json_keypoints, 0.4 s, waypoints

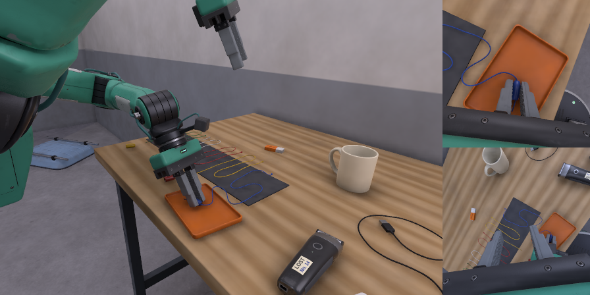R 484 -251 303, 33 -22 -92, -85 -49 -19, 44. L 392 -216 16, 4 -48 -88, -100 -9 0, 13. Camera 57 -583 338, 70 61 -38, 66 -75 0
{"right": {"points": [445.0, -224.6, 413.5, 511.6, -235.1, 309.2, 457.1, -266.8, 297.3]}, "left": {"points": [386.9, -158.7, 121.5, 375.7, -217.6, 16.3, 408.3, -214.6, 16.3]}}

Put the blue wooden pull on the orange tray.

{"right": {"points": [445.2, -224.7, 413.2, 511.8, -235.2, 308.9, 457.3, -266.9, 297.1]}, "left": {"points": [386.9, -159.5, 121.6, 367.0, -219.1, 16.4, 416.8, -214.5, 16.3]}}
